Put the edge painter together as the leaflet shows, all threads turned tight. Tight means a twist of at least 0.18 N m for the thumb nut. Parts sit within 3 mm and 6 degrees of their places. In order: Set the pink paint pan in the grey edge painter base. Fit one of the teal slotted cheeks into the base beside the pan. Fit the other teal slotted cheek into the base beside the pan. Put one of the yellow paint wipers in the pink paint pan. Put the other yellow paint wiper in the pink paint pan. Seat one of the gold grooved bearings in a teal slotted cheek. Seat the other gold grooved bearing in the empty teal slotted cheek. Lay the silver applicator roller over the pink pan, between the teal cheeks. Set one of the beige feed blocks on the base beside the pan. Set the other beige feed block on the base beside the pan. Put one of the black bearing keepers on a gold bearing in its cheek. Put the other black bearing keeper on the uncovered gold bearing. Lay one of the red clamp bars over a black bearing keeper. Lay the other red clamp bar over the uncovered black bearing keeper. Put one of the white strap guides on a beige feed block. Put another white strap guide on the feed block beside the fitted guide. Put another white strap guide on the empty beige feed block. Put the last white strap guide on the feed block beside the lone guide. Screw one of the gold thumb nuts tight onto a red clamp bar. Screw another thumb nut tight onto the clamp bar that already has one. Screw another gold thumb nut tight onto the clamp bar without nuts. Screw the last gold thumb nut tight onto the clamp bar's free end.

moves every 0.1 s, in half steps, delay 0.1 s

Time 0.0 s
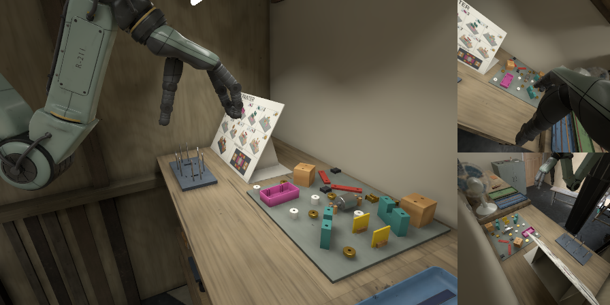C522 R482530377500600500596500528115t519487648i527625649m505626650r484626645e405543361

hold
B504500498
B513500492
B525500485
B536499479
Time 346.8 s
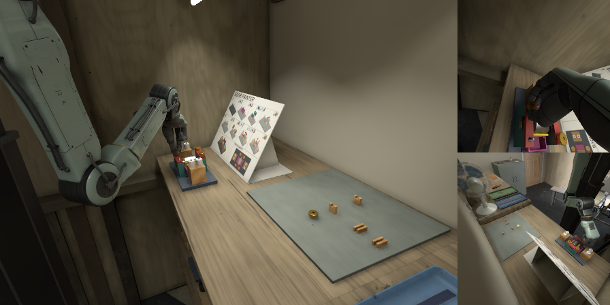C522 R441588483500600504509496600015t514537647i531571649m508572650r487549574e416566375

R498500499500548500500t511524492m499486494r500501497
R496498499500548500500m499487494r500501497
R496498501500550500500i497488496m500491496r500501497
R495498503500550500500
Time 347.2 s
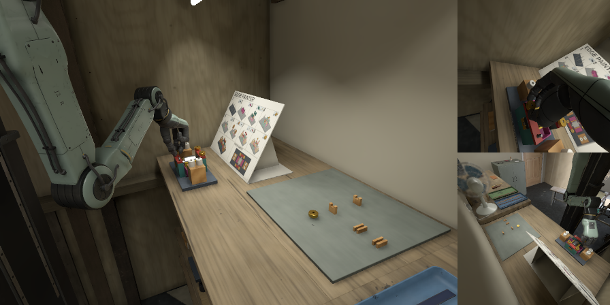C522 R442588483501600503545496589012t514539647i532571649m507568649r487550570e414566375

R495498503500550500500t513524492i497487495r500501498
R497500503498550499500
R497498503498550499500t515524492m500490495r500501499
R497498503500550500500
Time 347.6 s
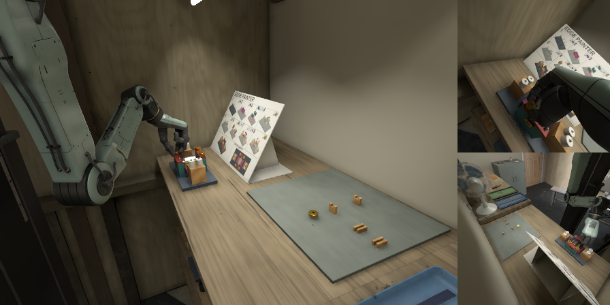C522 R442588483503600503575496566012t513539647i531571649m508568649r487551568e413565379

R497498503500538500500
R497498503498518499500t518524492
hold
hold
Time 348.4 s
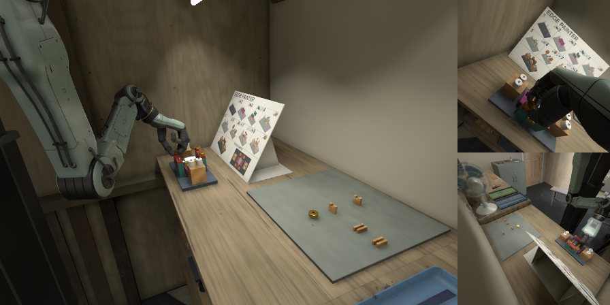C522 R442588482504600503587495549012t513539647i532572649m508568648r486552567e413565382

R500500500500500500500
hold
hold
hold
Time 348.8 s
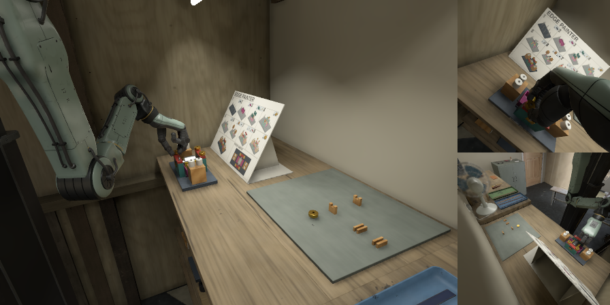C522 R442588482504600503586495550012t515539647i531572650m508567648r486552567e413565382

hold
R500500500500500500500t519525491i496484494m499492496
hold
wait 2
R499500502t511515496i498490497m500496499
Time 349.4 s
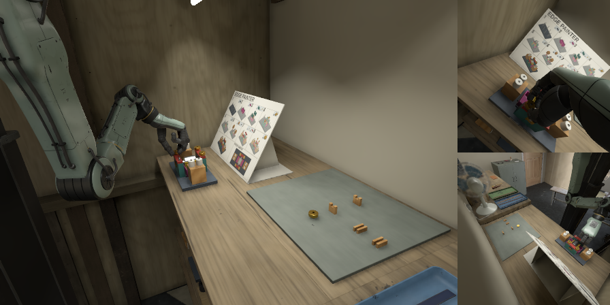C522 R442588482504600503586495551012t516538647i531573650m507566648r486552567e413565381

R499500504497506501500t502503500i500498500m500499500
R498502506497508501500t500499500i500501500m500501500
R496502505499506502500
Rt502500500i500501500m500501500
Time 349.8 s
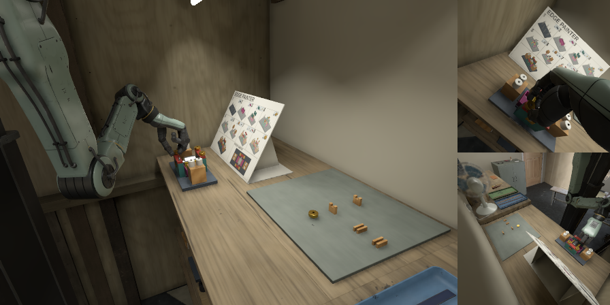C522 R442588482503600502587496549015t513537648i531574650m507567648r486552567e413565383

Rt502500500i500501500m500501500
Rt502497500i500504500m500504500
Rt504492500i499509499m501513500r500498505
Rt506488501i499511500m501519501r500497507
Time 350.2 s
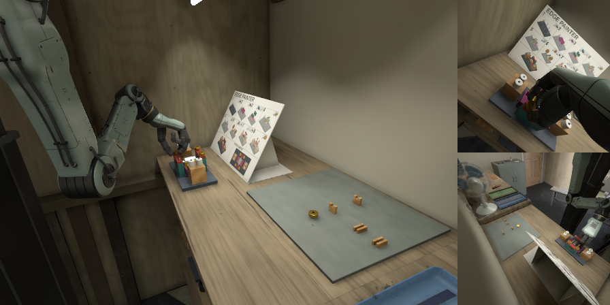C522 R441588483503600502588496548021t515534648i531577650m507571648r487551568e413565383

Rt504493501i500507500m501516501r500497508
Rm501506501r500499507
Rt500501500r500500505
Rm500498500
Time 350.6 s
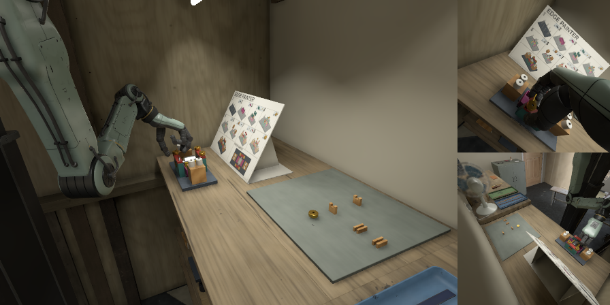C522 R441588483503600502588496548041t519526648i531585650m508587649r487548578e413565384

Rm500499500
Rr500500501
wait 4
R500498500
R500492500
R500480500
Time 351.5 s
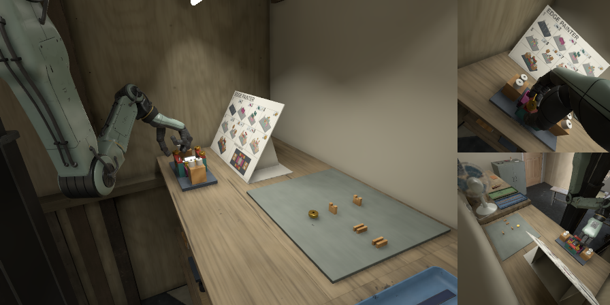C522 R441588483503600502588497548040t519526648i531585650m508586649r487548580e413564384

R506468496
R519462485500504500500
R539464471500508500500
R563476449497514501500
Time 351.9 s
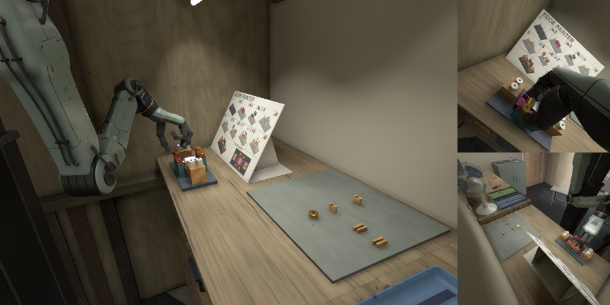C522 R444581481503600502589496546040t519526648i531585650m508586649r487548580e413564385

R583488432497518501500
R591498426500520500500
R590506428500520500500
R590510428498520499500
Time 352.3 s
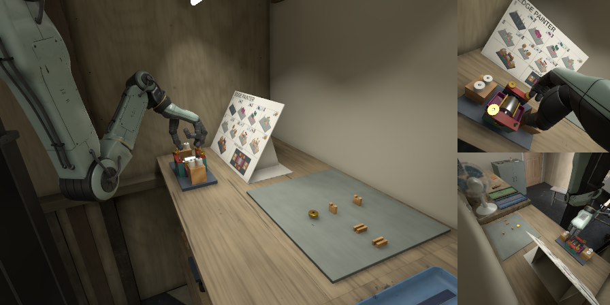C522 R462579466502600502594498534040t519526648i531585650m508586649r487548580e416565378

R590512428498520499500
R591514426498520499500
R591512426499520497500
R591512426499520497500
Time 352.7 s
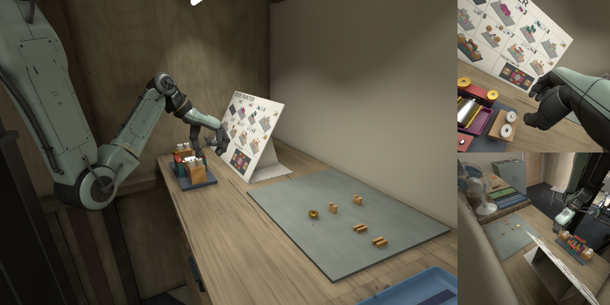C522 R482581450501600501598499520040t519526648i531585650m508586649r487548580e417566373

R591512426499520497500
R591512426498520499500
R593512427498520499500
R593514427499520497500
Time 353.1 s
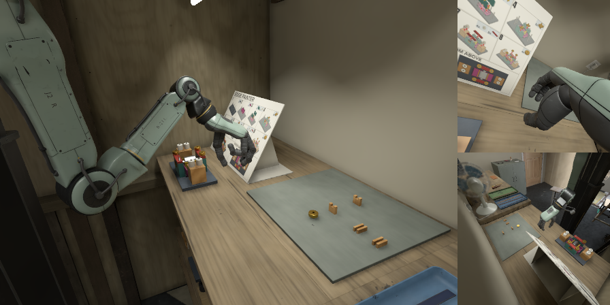C522 R502584433500600500600500505040t519526648i531585650m508586649r487548580e420566372

R593514427499520497500
R590512428501520498500
R593512427499520497500
R593514427498520499500
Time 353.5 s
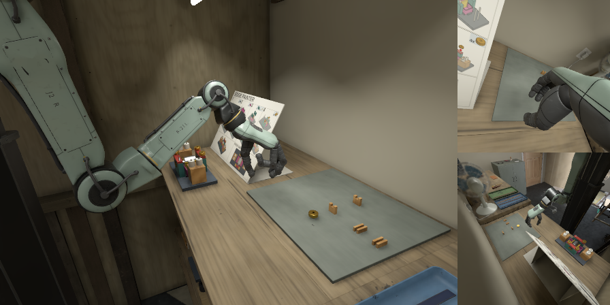C522 R523587417500600501599500490040t519526648i531585650m508586649r487548580e427565374

R590518428498520499500
R587524432499520497500
R579530439499518497500
R559538454499514497500
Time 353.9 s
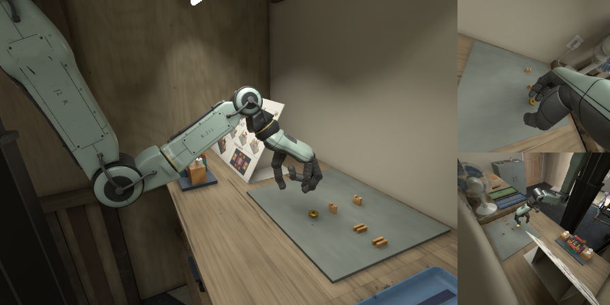C522 R542592401499600500597501475040t519526648i531585650m508586649r487548580e438562375

R539540471499508497500
R517534487
R505522497
R499510502
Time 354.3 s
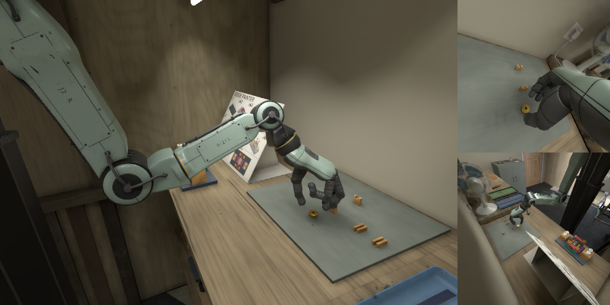C522 R549599396499600500596501470040t519526648i531585650m508586649r487548580e440562374

hold
hold
hold
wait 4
R499500502
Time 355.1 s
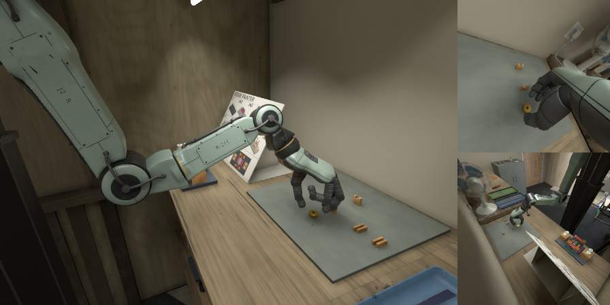C522 R549600396500600500596500470040t519526648i531585650m508586649r487548580e439562374

hold
hold
R500508500
R500516500t500504500i500496500m500496500
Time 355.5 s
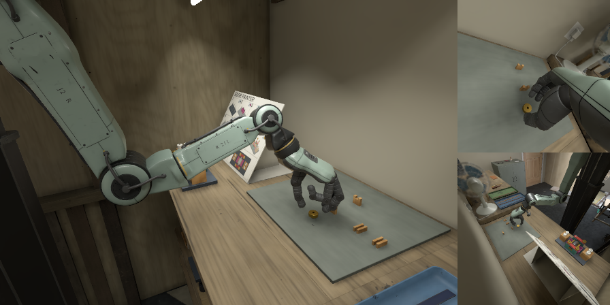C522 R549600396500600500596500470040t519526648i531585650m508586649r487548580e439562374

R500522500
R500526500t500504500i500496500m500496500
R500520500t500503500i500496500m500496500
R500514500t500503500i500496500m500496500
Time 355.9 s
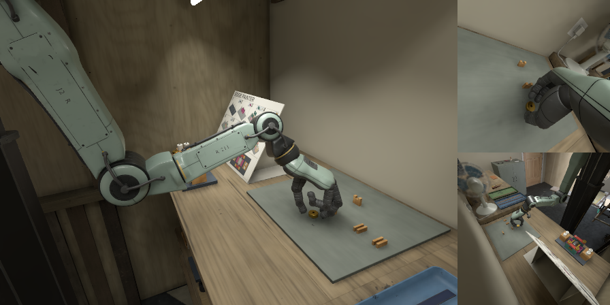C522 R549606396500600500596500470031t520531648i531580650m508581649r487548580e438562374

Rt500503500i500496500m500496500
Rt500503500i500495500m500496500
Rt500504500i500495500m500496500
Rt500504500i500495500m500496500
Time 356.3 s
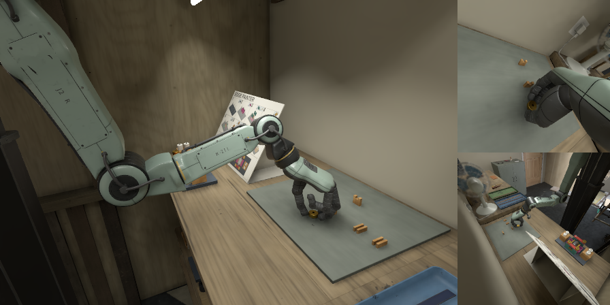C522 R549606396500600500596500470022t520534648i531575650m508576649r487548580e438562374

Rt500504500i500495500m500496500
Rt500499500i500495500m500501500
Rt500502500i499499500m500499500
Rt500508498i499498499m499496499r500500498
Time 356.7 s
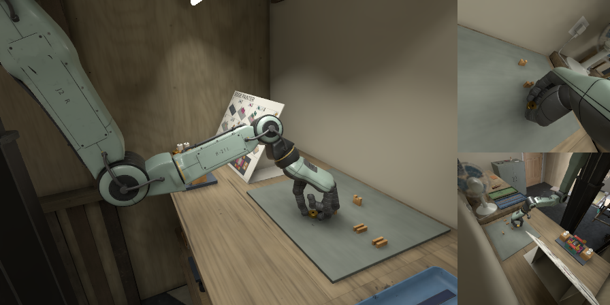C522 R549606396500600500596500470019t520535649i531571650m508575650r487548580e438562374

Rt501510498r500500496
Rt501508498m500497499
Rt501508497i499496498m500496498r500500496
Rt501510497i499495498r500500497
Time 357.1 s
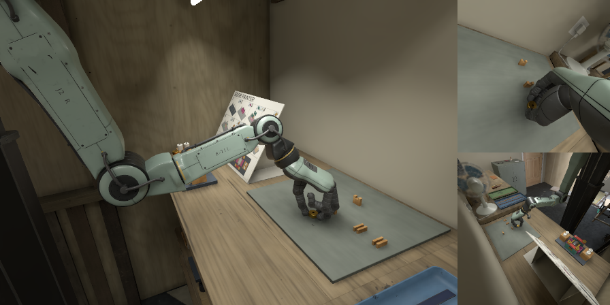C522 R549606396500600500596500470017t520537648i531572650m508574650r487548575e438562374

Rm500495498r500500497
Ri499495499r500501497
Rt500511498m500495498r500501497
R500498500r500501497
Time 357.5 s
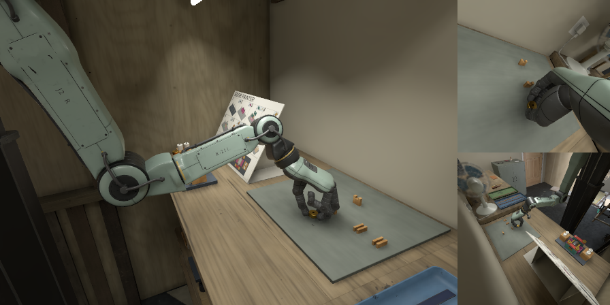C522 R549606396500600500596500470016t520537648i531571650m508574650r487549571e438562374

R499486502i499494498m500494498r500501497
R494472504500498500500t501512497
R475462517500486500500r500501498
R452456533502472501500r500502499
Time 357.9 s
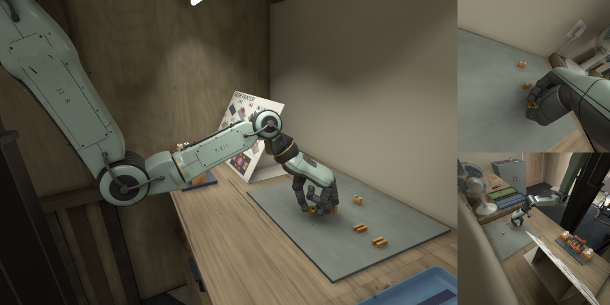C522 R548602397500600500596500472016t519537649i531571650m508574650r487550569e438562374

R430458549502460501500t501513496i499494498m499493497
R414464558499452502500t501514496i499493498
R408472563499446502500
R407476567501446503500
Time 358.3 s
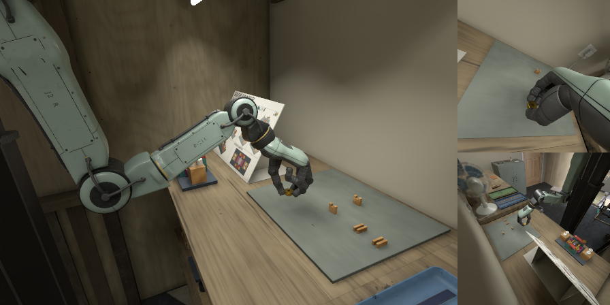C522 R529593410500600500600500509015t519538648i531571650m508574650r487552568e425565371

R407480567501446503500
R407480567501444503500
R407482567501444503500
R407480567501444503500
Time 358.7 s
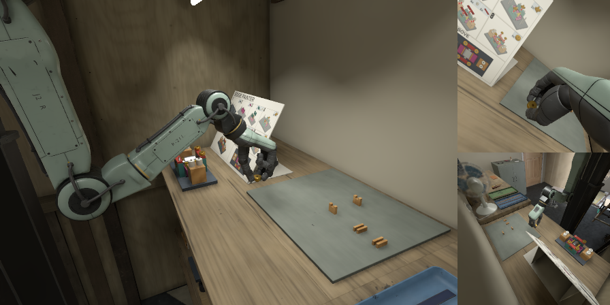C522 R509588425500600500587500549015t519538648i531571650m508574650r487552568e416566367

R406482564501446504500
R407480567503446505500
R407480567503444505500
R405482566501444503500
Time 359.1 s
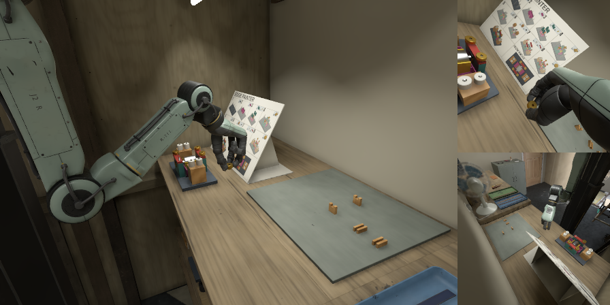C522 R488584439499600499560501580015t519538648i531571650m508574650r486552568e414566366

R405480566501444503500
R404480568501444504500
R406484569501446504500
R407488567501446503500
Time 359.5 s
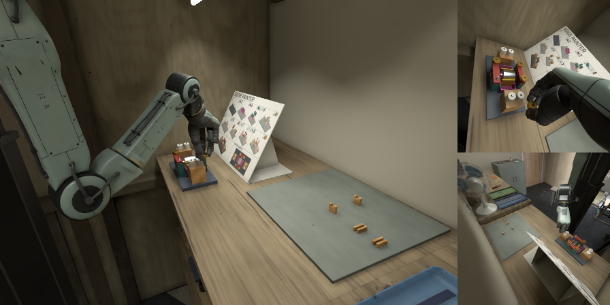C522 R467580454499600498522502597015t519538648i531571650m508574650r486552568e416566370

R410494563501448503500
R418502558501452504500
R440514544501462504500
R461524529501476503500
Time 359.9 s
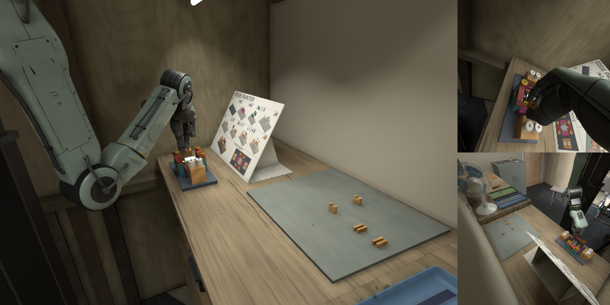C522 R450580466499600498487502599015t519538648i531571650m508574650r486552568e419565376

R479526514501488503500
R492522504
R500512500
hold
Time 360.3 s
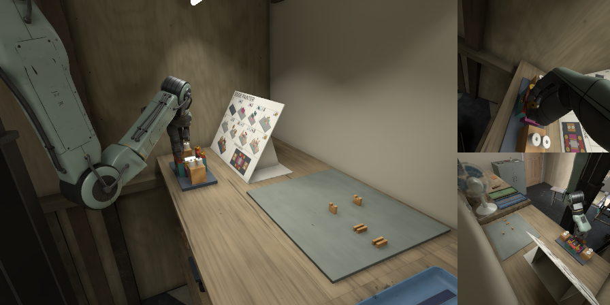C522 R447585468498600498482502598015t519538648i531571650m508574650r486552568e418566375

R500500500t503514496i498493497
hold
R500500500
hold
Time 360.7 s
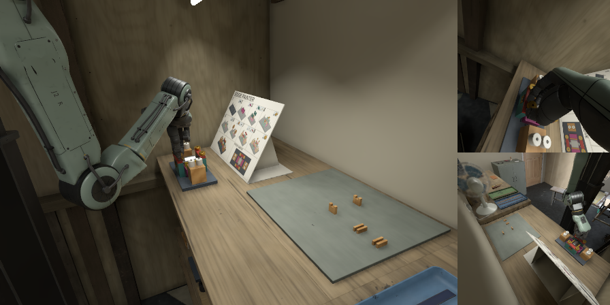C522 R447585468498600498482502598015t520538648i531571650m508574649r487552568e418566375

hold
R500502500
R500504500501500498500
R498506499
R498510499
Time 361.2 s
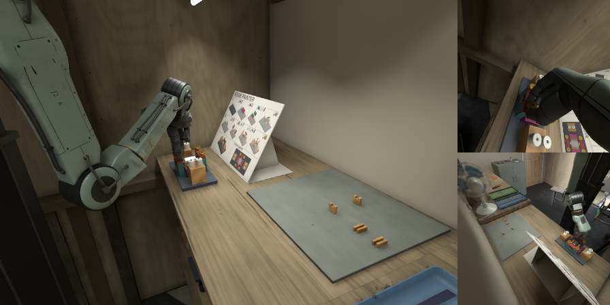C522 R447585468499600498482501598015t520538648i531571649m507573649r486552568e418566374

R501514498
R500500500
hold
Rt501513496
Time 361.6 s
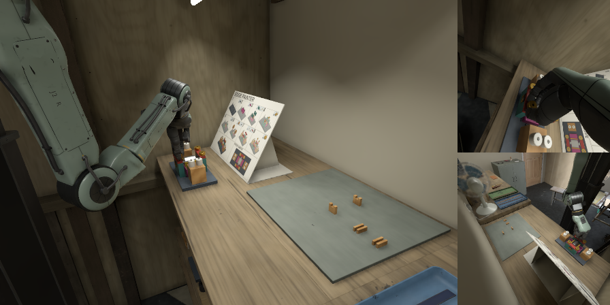C522 R447585468499600498482501598015t520538648i531571649m507573649r486552568e418566374

hold
hold
hold
R500498500498500499500
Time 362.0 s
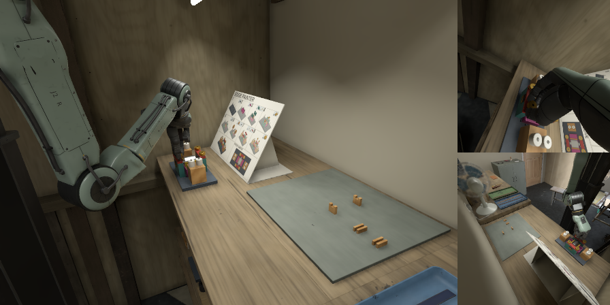C522 R447585468499600498482502598015t520538648i531571649m507573649r486552568e418566374

R501498498
hold
hold
hold
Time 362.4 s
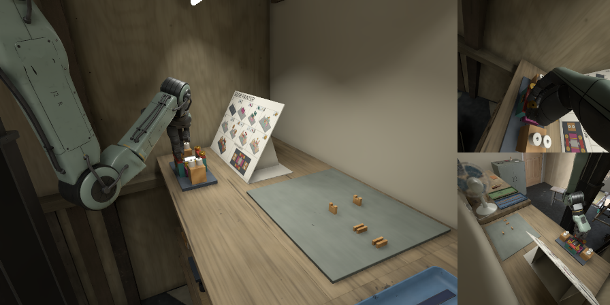C522 R447585468499600497482502598015t520538648i531571649m507573649r487552568e418566375

Rt500514496
hold
hold
R500500500501500498500
R498502499
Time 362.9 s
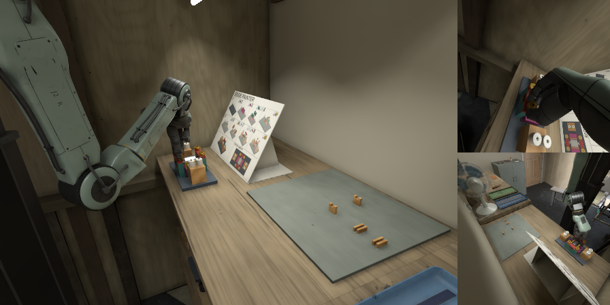C522 R447585468499600497482502598015t519538648i530571649m507574649r486552568e418566375

R498504499501500498500
R500508500
R500510500
R500510500
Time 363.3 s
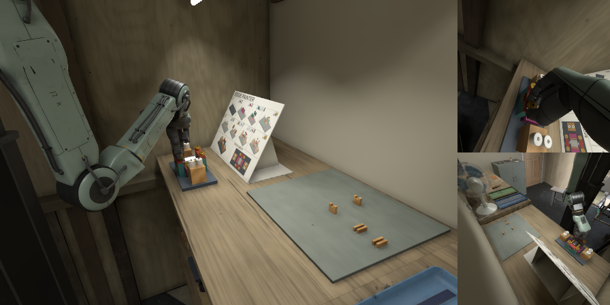C522 R447587468500600498482502598015t519538648i530571649m507574649r486552568e417566374

R500508500
hold
hold
R502502501t501511497i499495499m500496499
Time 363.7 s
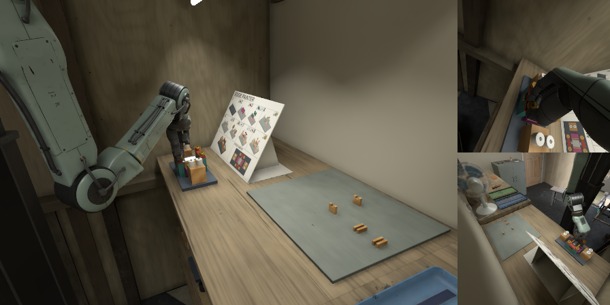C522 R447588468500600498482502598016t519537648i531571649m507573649r486552568e417566373

Rt500504499i500498499m500499499
Rt500499500i500501500m500501500
hold
Rt500499500i500501500m500501500
Ri500501500m500501500
Rt500497500i500503500m500503500
R497498497i499504500m500503500
R479498474506500500500
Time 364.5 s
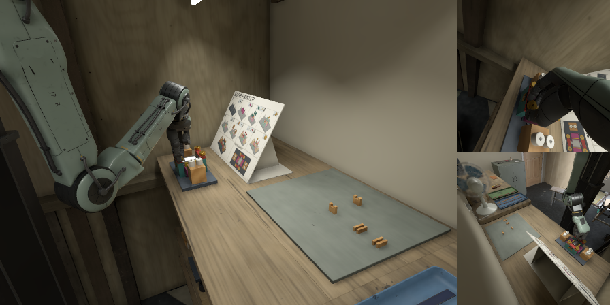C522 R447588468500600498482502598021t519535649i531574649m507575649r486552568e417566373

R466498455510500501500i500503500r500498503
R496500473508496502500
R538502500502494501500m500489497
R565502506500494500500m500485496r500500501
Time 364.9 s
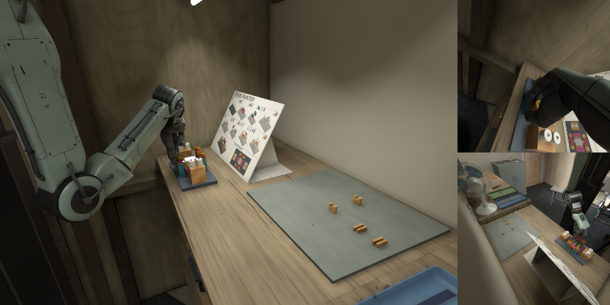C522 R445587463500600504480496598032t519533649i530578649m508589652r487550570e414566368

R566502504499494502500t500501500m499484496
R525500527498494499500t500501500i497490499m500490497
R475498551498494499500i497485498m500501500
R455496534501492498500m500504501
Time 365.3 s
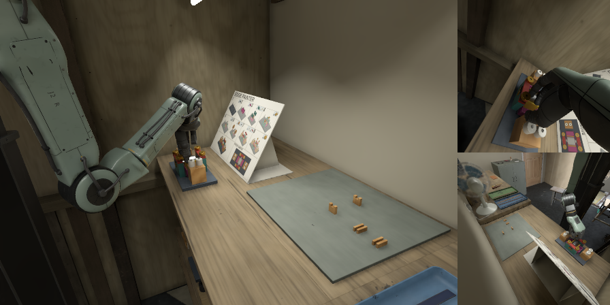C522 R453588467499600503476497597025t519533649i531582650m507573648r487550571e419566374

R458498505501492498500i501500500m500505502r500499504
R459500497500492500500i501503500m500503501
R460500493501492503500t508508499
R476502463501492503500t509512499i500502500
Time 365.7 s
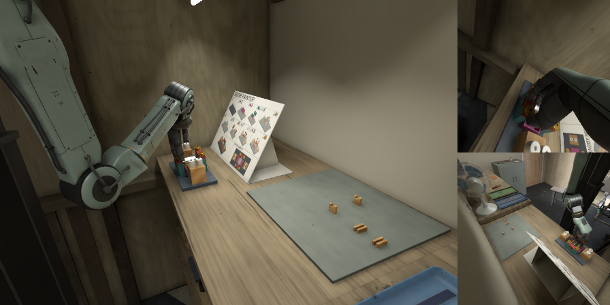C522 R444587470500600502469498595035t514523649i531577650m508578649r487549574e417566374

R499504437500492500500t506513498
R529502463500494500500t501504499r500500502
R553500505500494500500t499499500r500499503
R572502519498494499500t498497501
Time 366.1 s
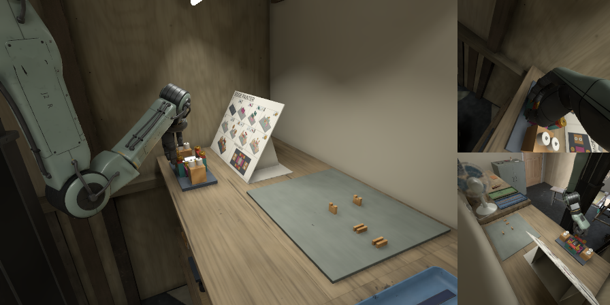C522 R445587463499600504463496593028t522536648i531578650m509588652r487549576e417566372

R568502518497494501500m499488497
R521500532498496499500m500493498
R467498544500494500500i498487498m500499500
R450496526501492498500m500502501
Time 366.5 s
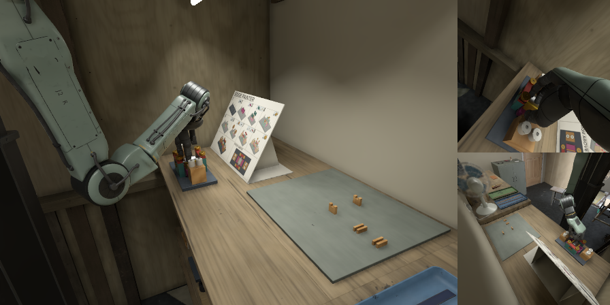C522 R452588469498600502459497591026t520533649i531580650m508577649r487548578e423565380

R456498499501492498500i500499500r500500501
R459500491502492501500i500502500
R464500488501494503500t507508499
R483502461499492502500t508512499
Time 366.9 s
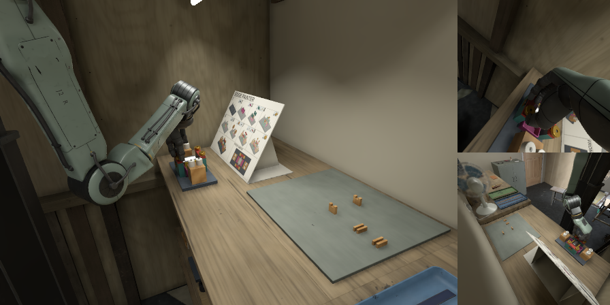C522 R444587470499600503453497588036t515523650i531578649m508579650r487548579e420565377

R509502438500492500500t505513498
R536502467t501503500
R553502513t498499500r500500501
R565502527m499492498
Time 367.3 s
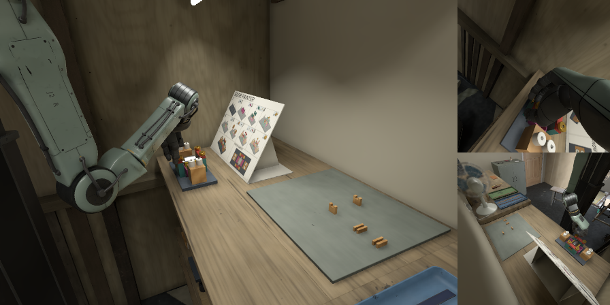C522 R445588462499600503449497586027t522536648i531579649m509586652r487548579e418566374

R562502524t498498500m499488496
R517500533i498491499m500493497
R464498541i498487498m500499500
R449498521m500502501
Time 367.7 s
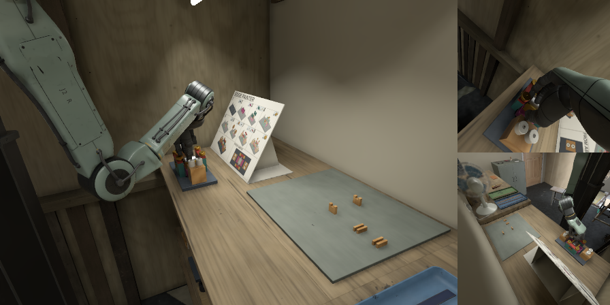C522 R452588470498600502450497586026t519534649i531580650m508577648r487548579e424564382

R458498495i500499500
R462500488t504503500i500502501
R462502494t508507500
R470500501t509512499
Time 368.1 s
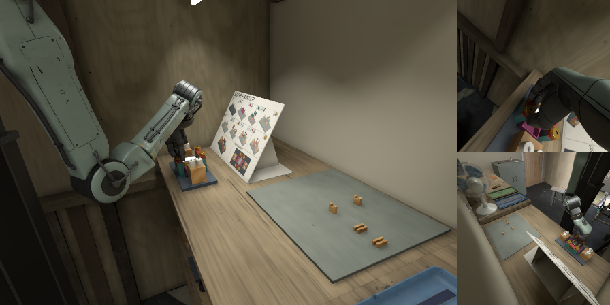C522 R444588470499600502450498586036t514523650i531578650m508579650r487548580e421565378

Rt506514498
Rt502512498
R504500501t500505499
Rt497498500
